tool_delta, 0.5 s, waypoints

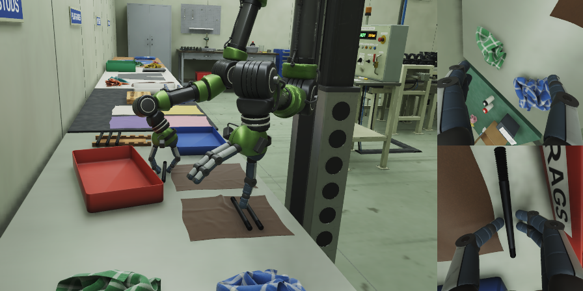R -179 480 1293, -4 100 0, -99 -4 -10, 19, tips 0 -18 145, 12 17 146, -12 17 146. L 18 313 733, -48 82 -31, 70 57 44, 126, tips 0 75 145, 12 -74 147, -12 -74 147. Base. Camera 1316, 1 29 96, 100 -4 0

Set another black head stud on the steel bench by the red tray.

R500500503500500500490t500505501i500495500m500496500 L500500500 B500500500
